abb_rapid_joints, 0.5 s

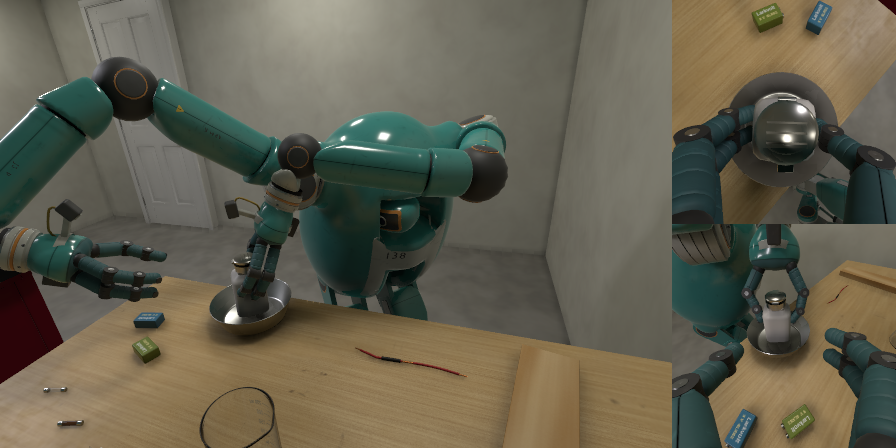R joints 27 135 -79 83 15 112 113, 206 -518 138, 8 90 -42, 100 -8 1, 81, tips 0 -50 145, 12 48 147, -12 48 147. L joints 123 -13 -60 78 -103 73 -69, 204 -380 73, -6 -50 -87, -100 9 2, 50, tips 0 34 145, 12 -32 147, -12 -33 147. Torso joints 407. Camera 765 -428 389, -86 34 -38, 39 92 -8
T_ROB_R: MoveAbsJ [26.6,135.3,-78.7,82.8,15.0,112.0,113.1], vmax, fine, tool0;
T_ROB_R: g_MoveTo 81.3;
T_ROB_R: Set_thumb [0.0,-49.9,145.3];
T_ROB_R: Set_index [11.5,48.5,147.0];
T_ROB_R: Set_middle [-11.5,48.5,147.0];
T_ROB_L: MoveAbsJ [123.0,-12.7,-60.1,77.6,-102.6,73.1,-69.2], vmax, fine, tool0;
T_ROB_L: g_MoveTo 49.6;
T_ROB_L: Set_thumb [0.0,33.8,145.2];
T_ROB_L: Set_index [11.5,-32.3,146.5];
T_ROB_L: Set_middle [-11.5,-33.4,146.5];
Set_torso [406.7];

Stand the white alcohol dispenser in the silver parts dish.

T_ROB_R: MoveAbsJ [26.5,135.2,-78.7,82.8,14.9,111.9,113.2], vmax, fine, tool0;
T_ROB_R: g_MoveTo 81.5;
T_ROB_R: Set_thumb [0.0,-49.6,145.7];
T_ROB_R: Set_index [11.5,48.8,146.9];
T_ROB_R: Set_middle [-11.5,48.8,146.9];
T_ROB_L: MoveAbsJ [120.8,-12.9,-60.9,78.2,-104.3,72.9,-69.3], vmax, fine, tool0;
T_ROB_L: g_MoveTo 34.6;
T_ROB_L: Set_thumb [0.0,15.5,140.8];
T_ROB_L: Set_index [11.5,-18.3,143.5];
T_ROB_L: Set_middle [-11.5,-18.4,143.5];
